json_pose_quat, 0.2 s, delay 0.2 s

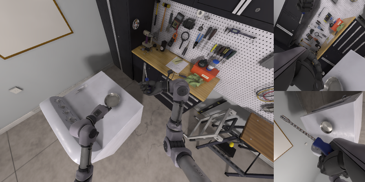R 530 -9 1394, 5 94 33, 16 32 -94, 0, tips 19 63 106, 21 39 65, 5 38 65, -11 33 58, -27 36 53. L 439 220 1163, 42 0 -91, -69 64 -33, 0, tips 15 -40 108, 21 -52 109, 5 -45 64, -12 -42 57, -28 -40 52. Base. Head 0 60. Camera 227 0 1825, 50 0 -87, 0 -100 0
{"right": {"position": [0.530, -0.009, 1.394], "rotation": [0.811, -0.580, -0.026, -0.080], "gripper": 0.000, "thumb": [0.019, 0.063, 0.106], "index": [0.021, 0.039, 0.065], "middle": [0.005, 0.038, 0.065], "ring": [-0.011, 0.033, 0.058], "little": [-0.027, 0.036, 0.053]}, "left": {"position": [0.439, 0.220, 1.163], "rotation": [0.196, -0.413, 0.885, -0.092], "gripper": 0.000, "thumb": [0.015, -0.040, 0.108], "index": [0.021, -0.052, 0.109], "middle": [0.005, -0.045, 0.064], "ring": [-0.012, -0.042, 0.057], "little": [-0.028, -0.040, 0.052]}, "base": [0.000, 0.000, 0.000], "head": [0.001, 1.046]}

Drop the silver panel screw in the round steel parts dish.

{"right": {"position": [0.529, -0.009, 1.394], "rotation": [0.810, -0.580, -0.026, -0.080], "thumb": [0.025, 0.084, 0.087], "index": [0.021, 0.035, 0.064], "middle": [0.005, 0.042, 0.060], "ring": [-0.011, 0.034, 0.056], "little": [-0.027, 0.037, 0.052]}, "left": {"position": [0.438, 0.220, 1.162], "thumb": [0.016, -0.042, 0.108], "index": [0.021, -0.048, 0.105], "middle": [0.005, -0.045, 0.065], "ring": [-0.012, -0.042, 0.058], "little": [-0.027, -0.039, 0.052]}, "base": [0.088, -0.007, 0.048], "head": [0.001, 1.045]}
